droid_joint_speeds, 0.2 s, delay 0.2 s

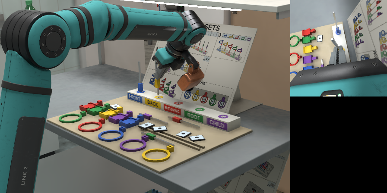R joints -28 13 88 41 76 87, 662 477 121, -21 61 -76, 93 36 3, 4. Camera 92 -961 545, 32 90 -31, 94 -35 -4

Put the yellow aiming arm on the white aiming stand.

[0.00, 0.01, 0.00, 0.01, 0.00, -0.01, 1.00]
